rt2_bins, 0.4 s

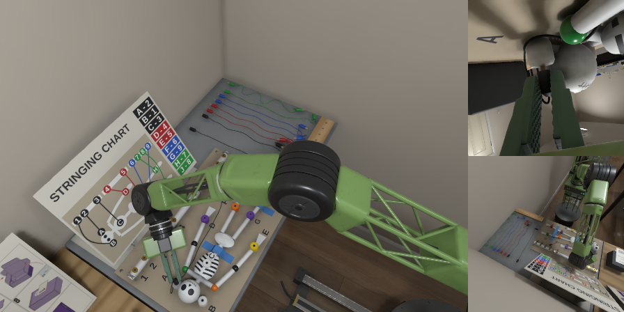R 874 410 51, -69 51 -52, -60 -80 0, 12. Base. Camera 588 545 979, 34 -50 -80, -83 -56 0

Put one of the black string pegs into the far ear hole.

0 127 129 123 128 128 128 238 128 128 128
